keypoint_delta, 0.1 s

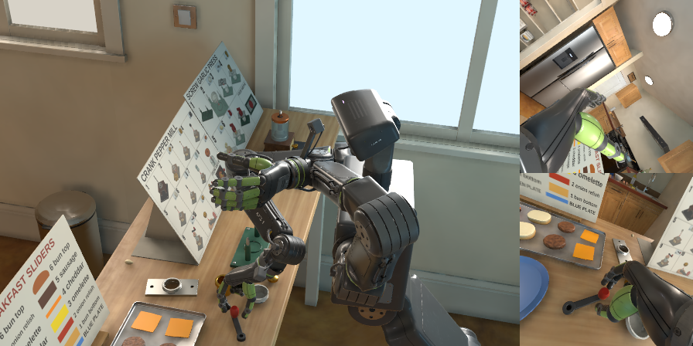R -52 1261 1267, -12 97 -23, -89 0 46, 36, tips 15 21 125, 24 72 125, 7 72 125, -10 40 66, -22 39 60. L -69 755 1122, -99 -17 4, 2 9 100, 96, tips 15 12 123, 21 -106 124, 4 -106 125, -13 -107 122, -28 -104 102. Base. Camera 1291, 0 56 83, 100 -1 0

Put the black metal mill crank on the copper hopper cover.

R500500500497500503505500499t500503500i500498500m500498500r500501500l500499500 L500500500500500500500500500 B500500500
